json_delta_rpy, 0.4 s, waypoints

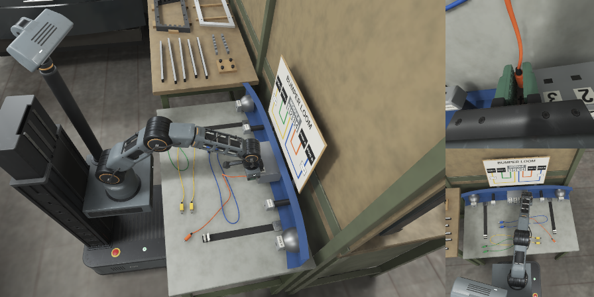R 626 -73 60, 11 0 -99, -5 100 -1, 12. Base. Camera 401 -647 1092, 10 57 -81, 99 -13 3

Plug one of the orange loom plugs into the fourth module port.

{"arm": {"position": {"x": 2.9, "y": 2.0, "z": 0.8}, "rotation": {"roll": 0.2, "pitch": -1.0, "yaw": 0.4}, "grip": 0.27}, "base": {"forward": 0.3, "left": 0.0, "turn_left": 0.1}}
